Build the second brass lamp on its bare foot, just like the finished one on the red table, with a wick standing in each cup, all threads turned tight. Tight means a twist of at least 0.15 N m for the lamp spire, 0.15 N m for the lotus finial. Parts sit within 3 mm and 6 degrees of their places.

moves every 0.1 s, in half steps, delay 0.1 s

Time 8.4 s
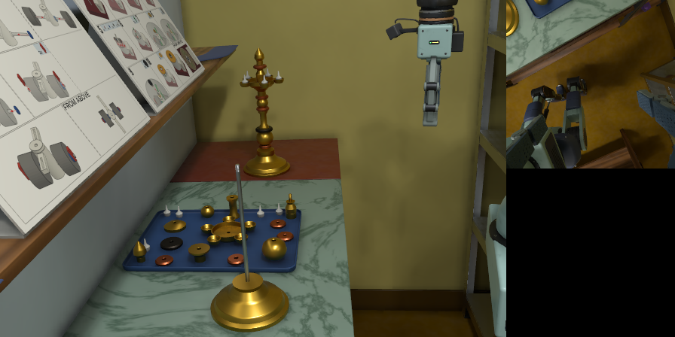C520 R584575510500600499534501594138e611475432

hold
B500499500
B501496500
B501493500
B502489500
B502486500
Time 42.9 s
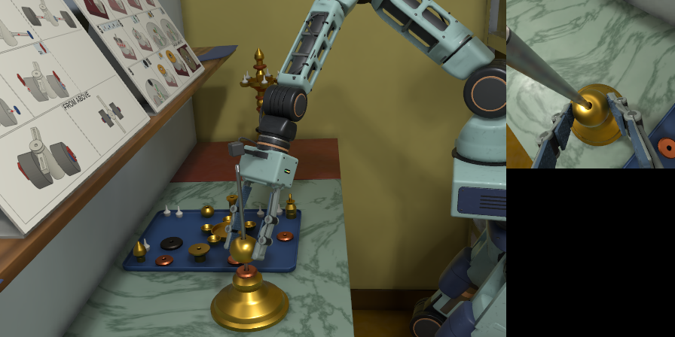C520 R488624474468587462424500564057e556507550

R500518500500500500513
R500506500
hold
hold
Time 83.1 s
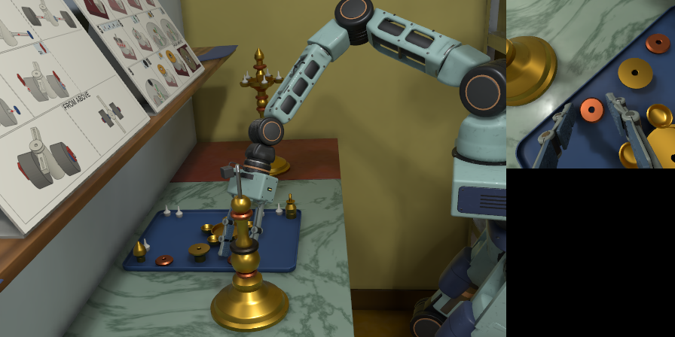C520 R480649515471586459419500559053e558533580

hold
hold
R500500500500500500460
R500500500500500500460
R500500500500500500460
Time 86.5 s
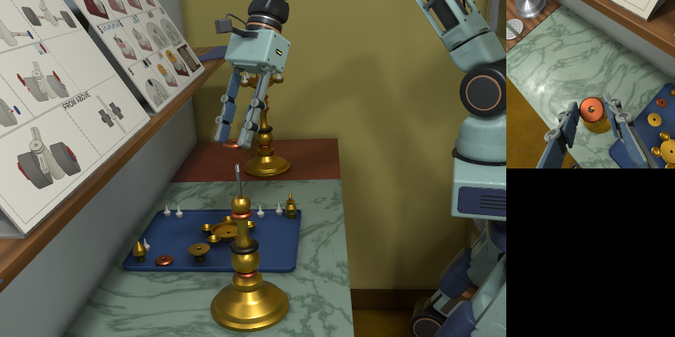C520 R487567473468587462423500564041e578490552

hold
R500500500
R500500500500502500500
hold
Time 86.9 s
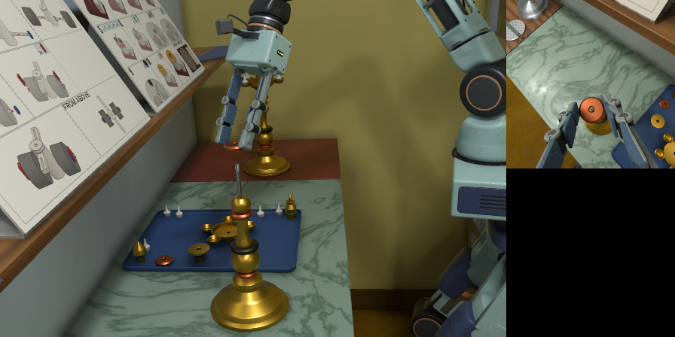C520 R487567473468587462423500564041e578490552

hold
R500516500
R500534500
R500538500
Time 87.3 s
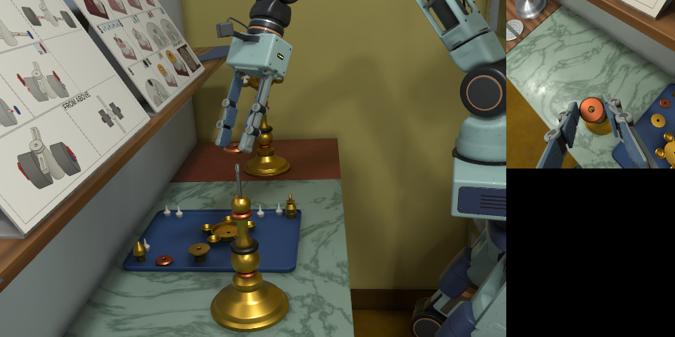C520 R487572473468587462424500564041e577491552

R502532502
R502526500
R500528500
R498542500
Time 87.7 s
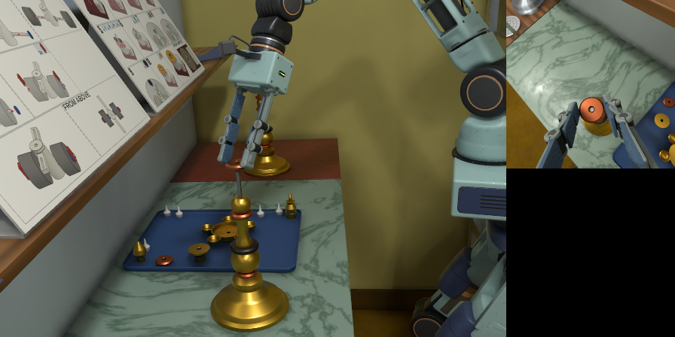C520 R487577473468587462424500565041e576492552

R500556500
R500554500
R500542500
R500528500
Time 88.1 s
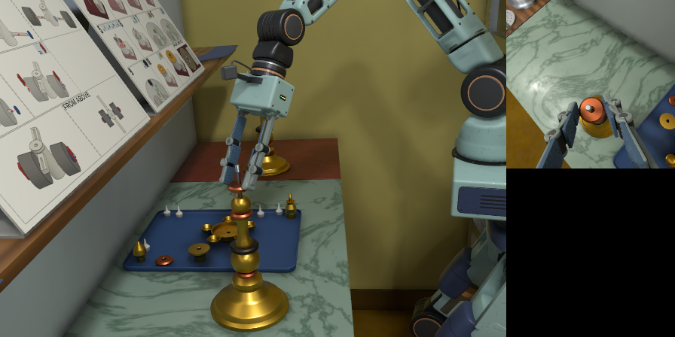C520 R487588473468587462424500565041e572494552

R500516500500498500513
R500506500
hold
R500500500
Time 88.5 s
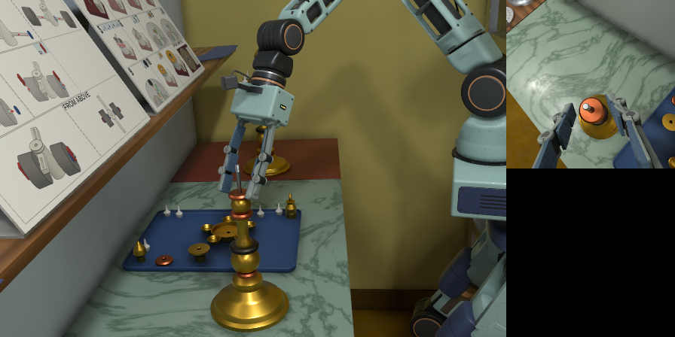C520 R487591473468586461423500564054e571495552

hold
hold
R516494520
R531488541500502500500e541486529
R537490567500504500500e553486541
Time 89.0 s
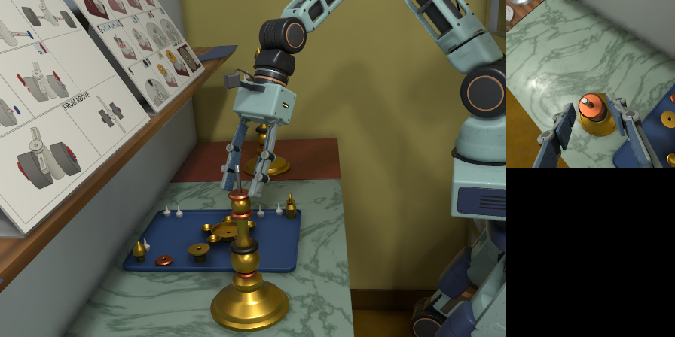C520 R490589477468586462424500564054e575493555

R529506583500508500503e553492543
R493536580500514500500
R459562567500518500500
R439578555500520498500
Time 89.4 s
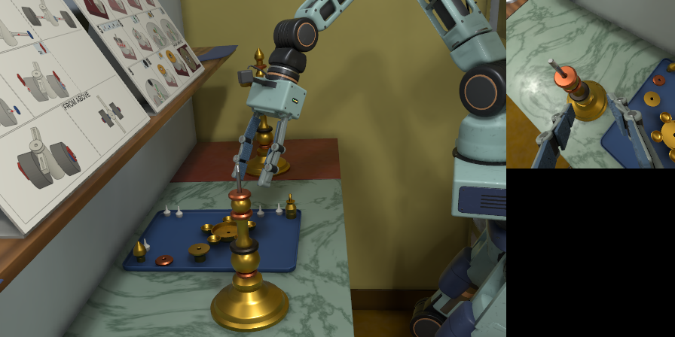C520 R490596494464586465430500571057e580494561

R437578553500520498500
R439576553502520500500
R439578553502522502503
R437580553502522502500
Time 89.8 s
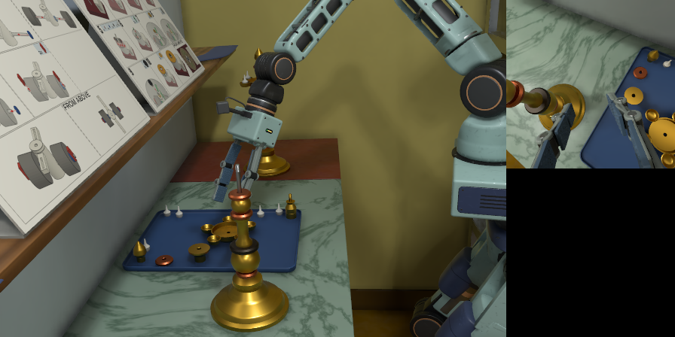C520 R477613505460587470441500581057e568501560

R435578553500522500504
R439574551500520500500
R443572549502520502500
R455554537502516502500
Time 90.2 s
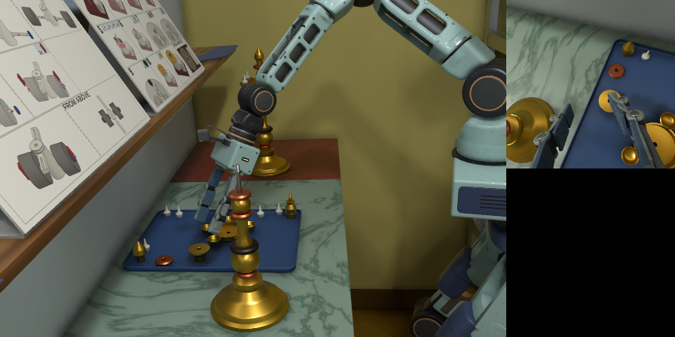C520 R464630516456587477454501589061e556511558

R470536525500510502500
R484518516500506502500
hold
hold
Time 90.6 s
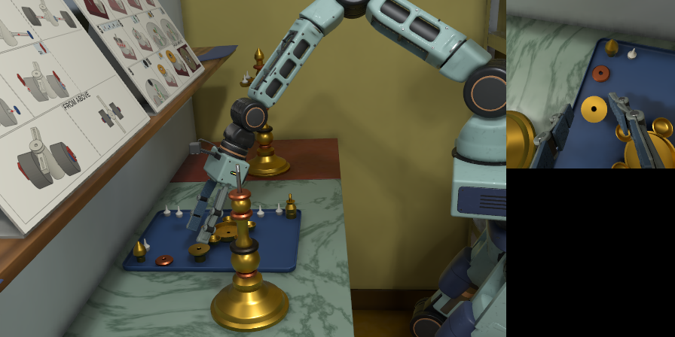C520 R460635520454586479459500591061e553515557

R500500498
R500504500
R500522500
R500540502
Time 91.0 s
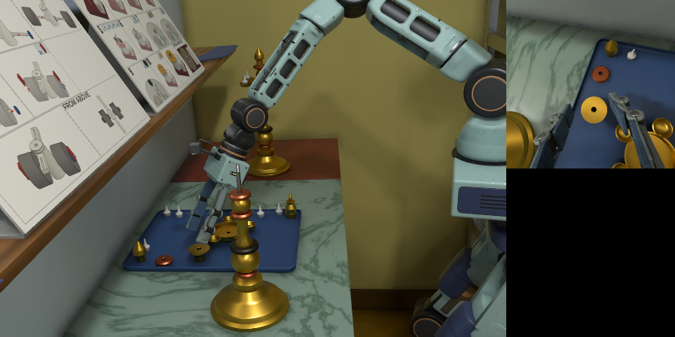C520 R460636520454586479459500591061e552515556

R500546502
R500538500
R500528500
R500516500
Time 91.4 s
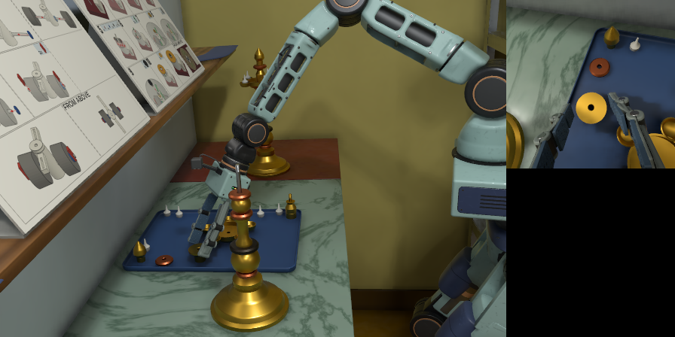C520 R459645520454586479459500591061e548520555

hold
hold
hold
R500500500500500498460
R500500500500500498460
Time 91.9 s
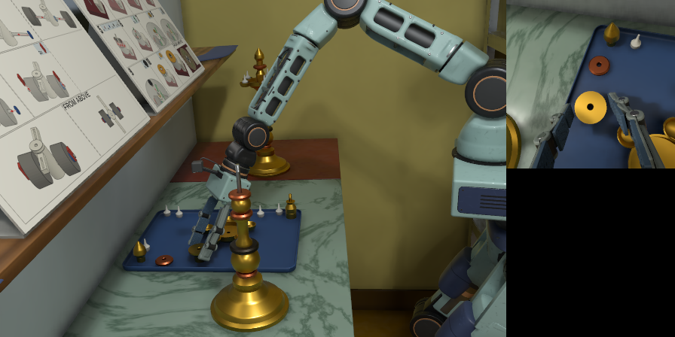C520 R460646520455587479459500591061e548520555

R500500502500500500460
R500500500500500500460
R500500500500500500490
R500500500500500500490
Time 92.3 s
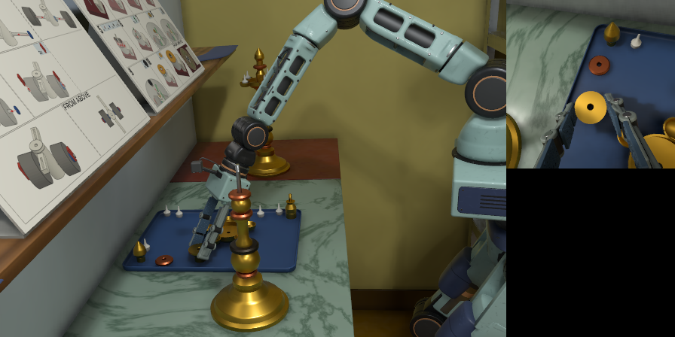C520 R460646520455587479459500591047e548521555

R500500500500500500490
hold
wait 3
R500474500
R500444500
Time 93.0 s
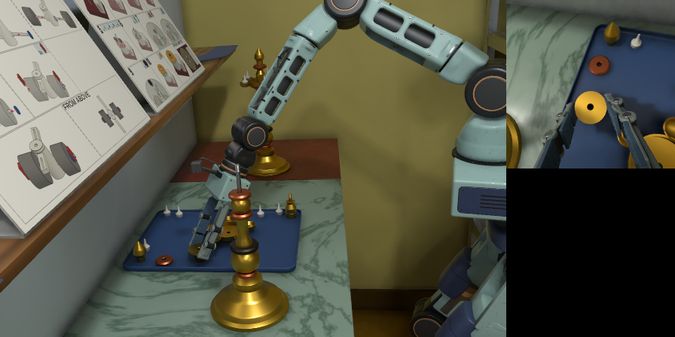C520 R460644520455587479459500591047e549520555

R500410498
R504394498e546450517
R506382492500498500500e552450517
R510384486500496500500e550454513
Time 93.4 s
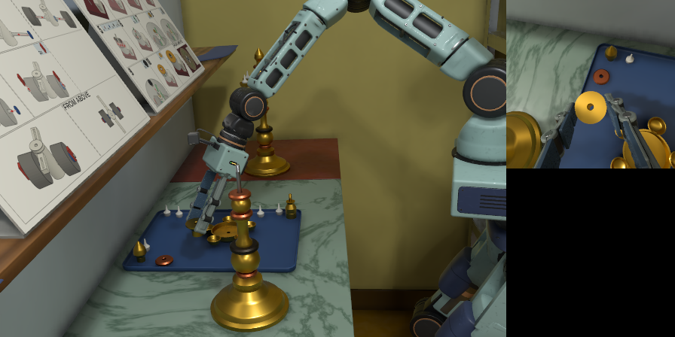C520 R460623519455587479458500591047e558509558

R514386478500494502500e548456509
R516390474500492502500e546460505
R519392468500490500500
R523392460500488500500
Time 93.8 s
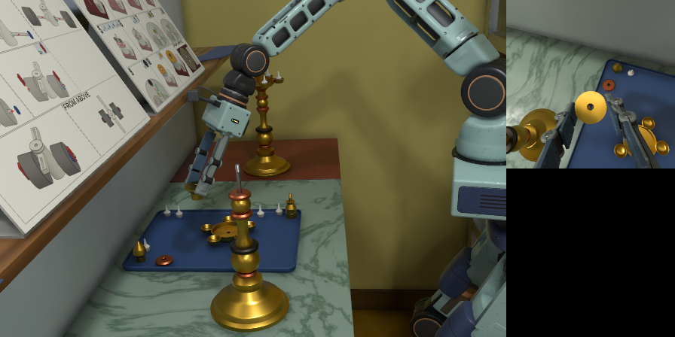C520 R464596513456587477452499588047e568500559

R527396454498488500500
R529402449498486500500
R533408439500482500500
R541418431500480500500
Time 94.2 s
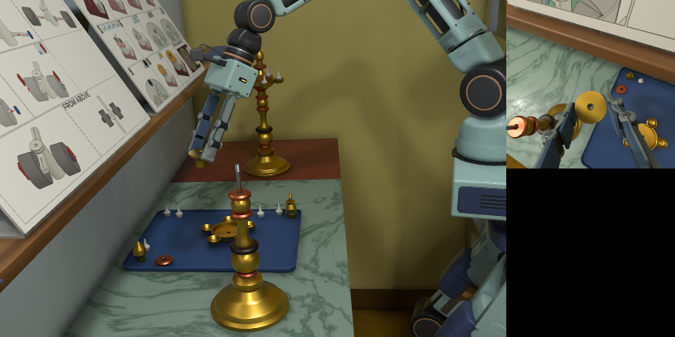C520 R470578503459587473444500583047e577493556

R549430419500478500500
R552444413498476500500
R552464409498476500500e508492490
R550480415500476500500
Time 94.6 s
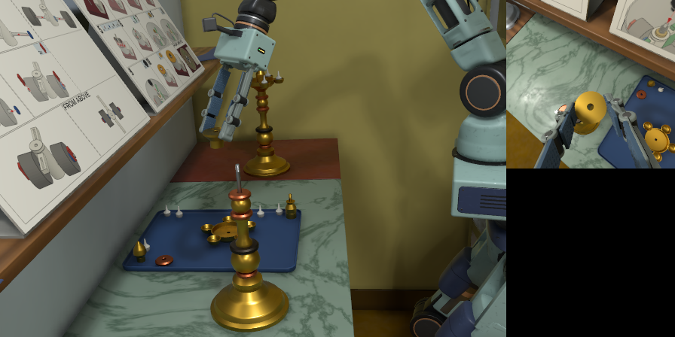C520 R481566485464587466431500572047e581489552

R543490429500480500500
R529496451498486500500
R514500478
hold
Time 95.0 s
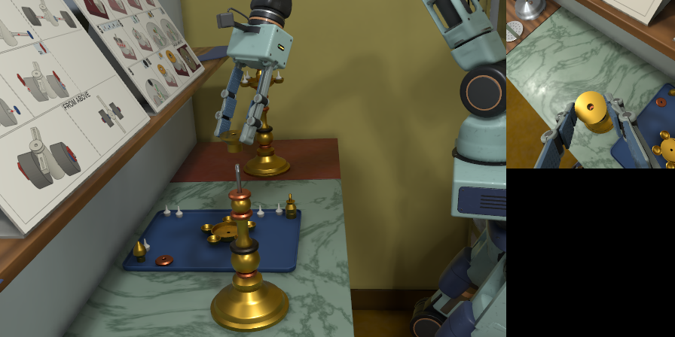C520 R488565473468587462424500565047e581488550

hold
hold
R498518500
R498536500
R500538500
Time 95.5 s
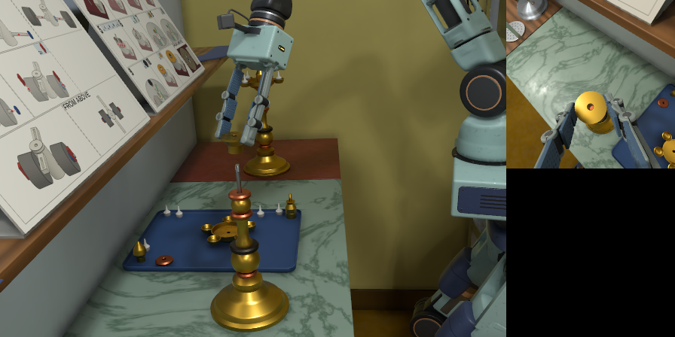C520 R487568473468587462424500565047e580489551

R502528500500498500500
R500532500
R498544500500500500500
R500548500
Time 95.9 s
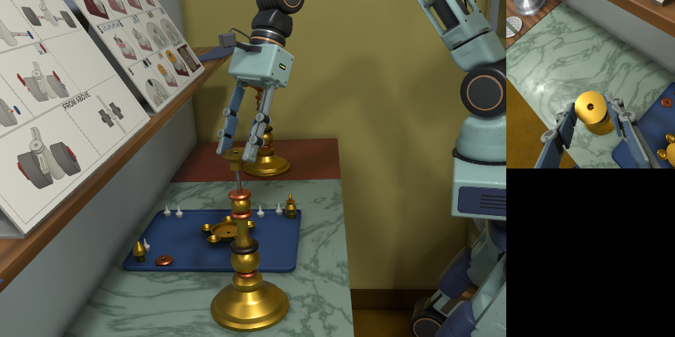C520 R487576473468587462423500564047e577490551

R500546500
R500536498
R500520498500500500514
hold
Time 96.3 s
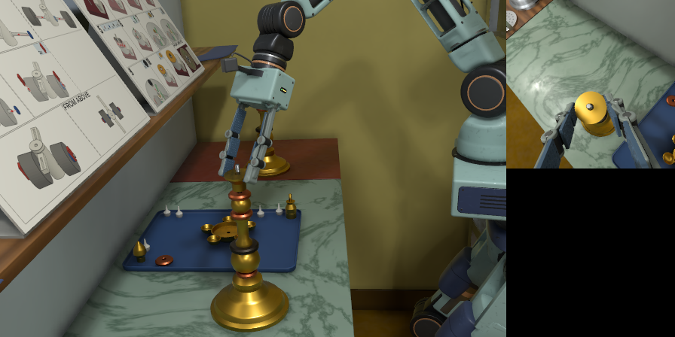C520 R488584474468587462423500564047e575492551

R500502500
R500500502
hold
hold
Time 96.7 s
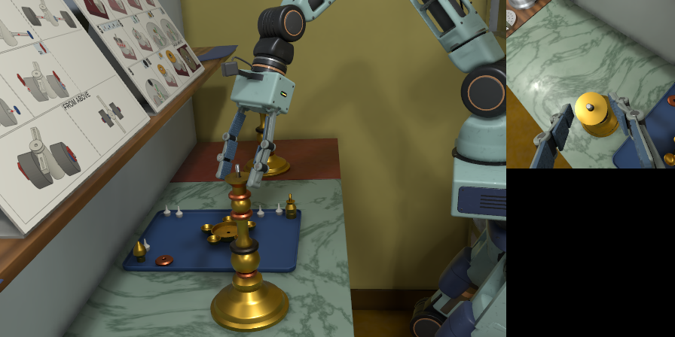C520 R487585473468587462423500564062e575492551

hold
R514494518
R531488539500500500503
R543486563e557488541
R545496579500502500510e563492549
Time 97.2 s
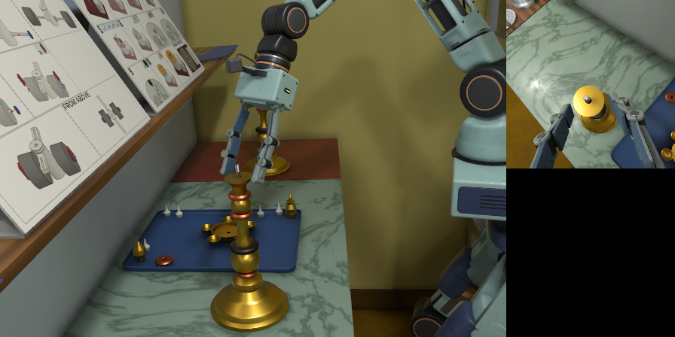C520 R492583479467586462423500564065e583490556

R528524588500504498500e545502547
R508550588500506498512e519514544
R491568582500508498500e497522540
R487572578502510500513e489526536
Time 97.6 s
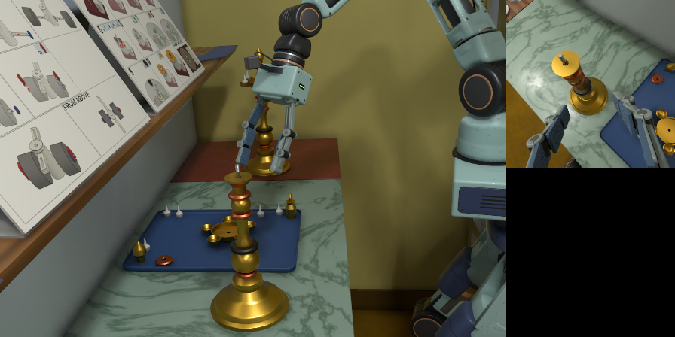C520 R496590497466586462426500567082e588492565

R485574578502510500500e485528534
R483574578500508500512e483530532
R483574578500508500500e483532532
R485572578502510500512e483534532
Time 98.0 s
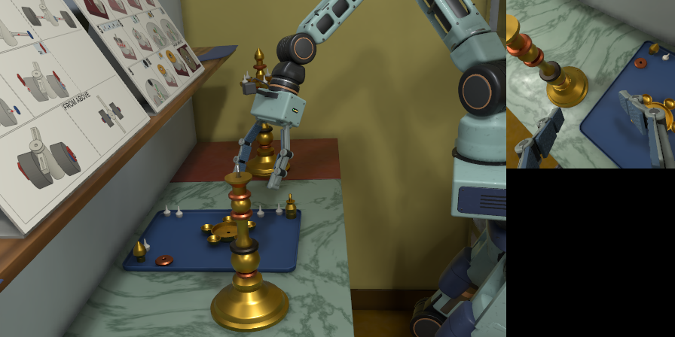C520 R493606514464586464430501572100e584499573

R485572578502510500500e483536532
R483572578502510500513
R477574576502510500500
R471572571502510500511
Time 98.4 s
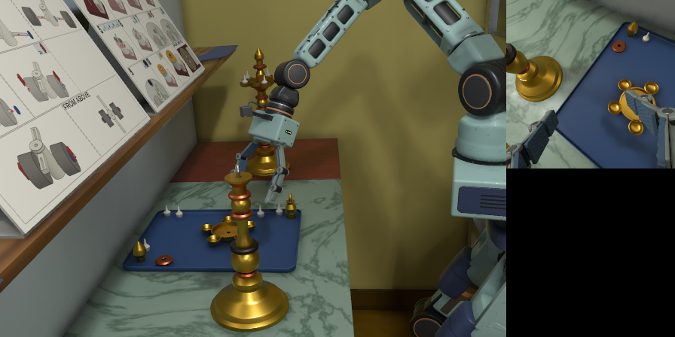C520 R490622531462587467435500576119e580509581

R455568559500508500500
R443558543500506500504
R446542525502506500500
R460524509
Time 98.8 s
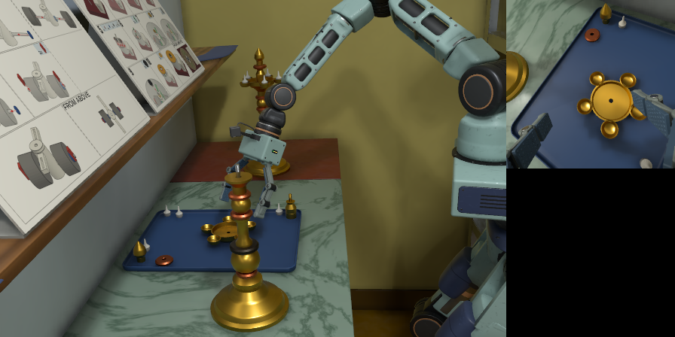C520 R480636542461587469439501579128e572521585

R478508502
R492500502
R500498500500502502500
R500500498
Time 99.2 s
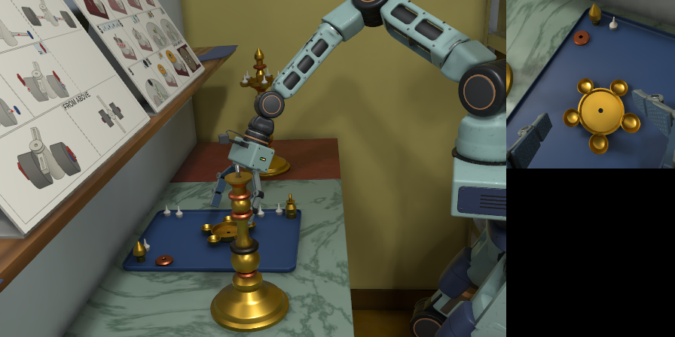C520 R475638543460587470440500580128e569522585

hold
R500502498
R500520498
R500540498500498500500
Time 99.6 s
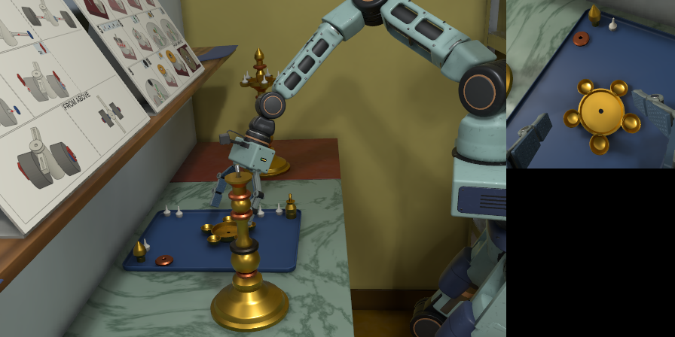C520 R476638543459586470441500580128e569523584

R500546500
R500538500
R500526498
R498516500
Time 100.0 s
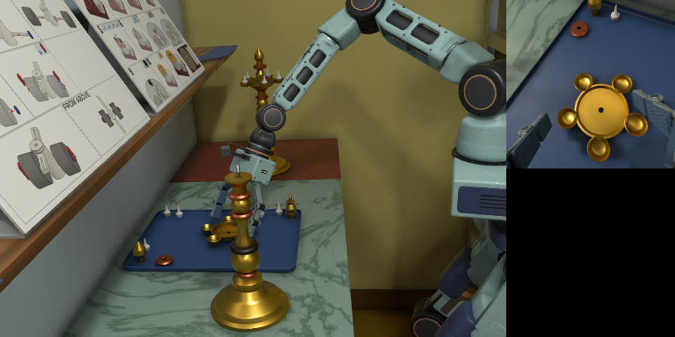C520 R476647543460587470440500580128e565528585

hold
hold
R502500500500500498460
R502500500500500498460
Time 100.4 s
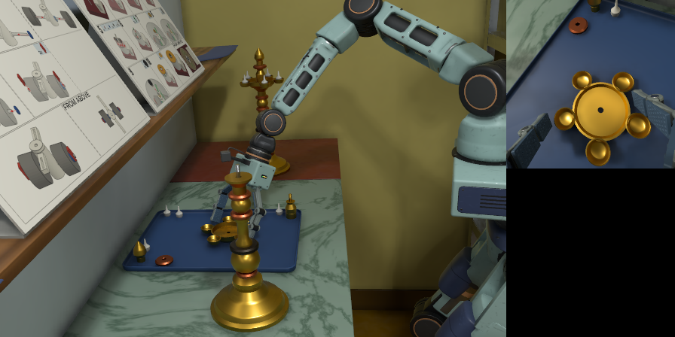C520 R475649543460587470440500580128e565529585

R500500500500500500460
R498500500500500502460
R500500500500500500490
R500500500500500500490
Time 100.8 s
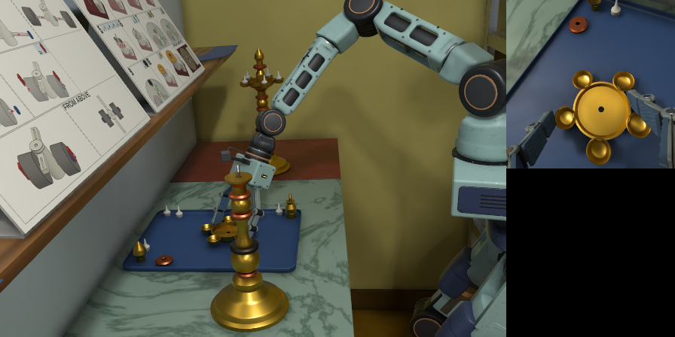C520 R476649543460587470440500580115e565529585

R500500500500500500490
hold
hold
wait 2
R500474500
